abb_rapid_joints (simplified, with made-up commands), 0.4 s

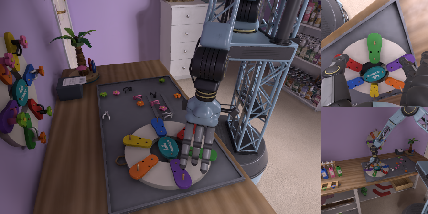R joints -66 45 3 100 -4 34 -6, 316 633 84, 0 0 -100, 22 98 0, 145, tips 0 -86 177, 30 124 157, 0 83 179, -30 125 157. Torso joints 517. Camera 417 1153 579, 5 -82 -57, -100 -6 1
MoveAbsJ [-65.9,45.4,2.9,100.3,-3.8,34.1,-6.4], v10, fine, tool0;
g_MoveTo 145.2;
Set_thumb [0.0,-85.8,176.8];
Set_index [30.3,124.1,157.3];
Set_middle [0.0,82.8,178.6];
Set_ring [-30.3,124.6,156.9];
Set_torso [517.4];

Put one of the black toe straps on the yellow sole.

MoveAbsJ [-64.0,41.6,-2.2,107.2,2.8,30.3,1.5], v200, fine, tool0;
g_MoveTo 117.3;
Set_thumb [0.0,-73.0,176.2];
Set_index [30.3,123.8,157.4];
Set_middle [0.0,65.8,177.9];
Set_ring [-30.3,125.0,156.6];
